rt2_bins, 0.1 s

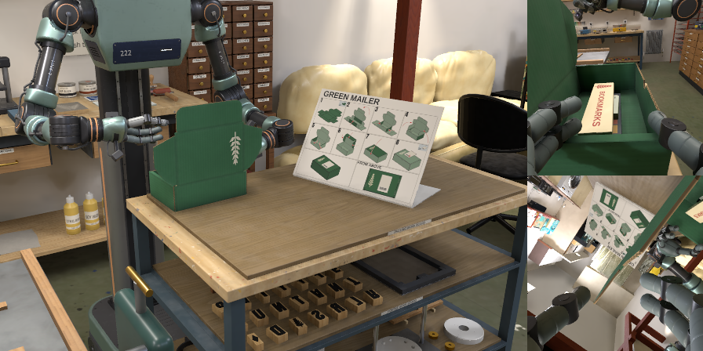R 501 -146 253, 16 98 -8, -78 8 -62, 48, tips 0 -33 145, 12 32 146, -12 32 147. L 401 106 99, 3 -98 -19, -99 -1 -11, 64, tips 0 41 145, 12 -40 147, -12 -40 146. Base. Camera 1845 -741 636, -78 53 -33, 57 82 0

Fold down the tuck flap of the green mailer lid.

0 128 141 127 127 124 128 158 128 128 128 128 128 128 128 128 128 128 128 128 128 128 128 120 128 128 128 128 128 128 128 128 128 128 128 128
